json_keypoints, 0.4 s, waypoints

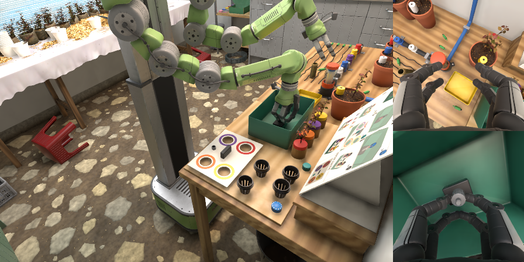R 513 135 66, 0 0 -100, 35 94 0, 17, tips 17 -16 145, 18 17 145, -18 6 141, -18 -3 141. L 547 426 253, 49 24 -84, 44 -90 0, 61, tips 19 39 147, 18 -39 147, -18 -39 147, -18 39 147. Base. Camera 803 -691 707, -55 55 -63, 76 63 -11
{"right": {"points": [513.3, 134.5, 186.3, 506.8, 117.7, 66.2, 519.7, 152.3, 66.4], "thumb": [17.5, -16.1, 145.2], "index": [18.4, 16.8, 145.3], "middle": [-18.4, 5.6, 140.8], "ring": [-18.4, -3.3, 140.7]}, "left": {"points": [488.5, 397.4, 354.1, 565.3, 389.4, 253.6, 529.3, 462.4, 253.2], "thumb": [18.6, 38.9, 146.6], "index": [18.4, -38.5, 146.7], "middle": [-18.4, -38.6, 146.6], "ring": [-18.4, 38.6, 146.6]}, "base": [0.0, 0.0, 0.000]}

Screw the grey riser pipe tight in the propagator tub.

{"right": {"points": [514.2, 135.3, 185.6, 510.2, 125.2, 65.6, 517.9, 146.2, 65.6], "thumb": [18.7, 22.5, 120.5], "index": [18.4, -35.1, 105.6], "middle": [-18.4, -31.6, 111.3], "ring": [-18.4, 33.2, 111.0]}, "left": {"points": [489.7, 398.6, 353.3, 566.3, 390.5, 252.7, 530.4, 463.4, 252.3], "thumb": [18.6, 38.2, 146.6], "index": [18.4, -38.8, 146.7], "middle": [-18.4, -38.9, 146.6], "ring": [-18.4, 39.5, 146.5]}, "base": [0.1, 0.1, 0.000]}
